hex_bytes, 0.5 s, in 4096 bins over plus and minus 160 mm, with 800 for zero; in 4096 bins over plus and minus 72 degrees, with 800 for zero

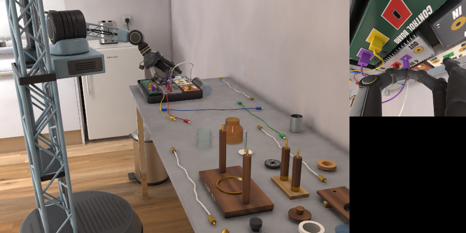R -61 510 2035, 56 81 -18, 51 -16 85, 0, tips 0 -12 158, 30 96 176, 0 6 160, -30 96 175. Base. Camera 599, -1 33 94, 100 3 0

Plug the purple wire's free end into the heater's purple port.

8218247E38128D07F5FFF8008327E48007F17FF8007B57D58007EB810800800800
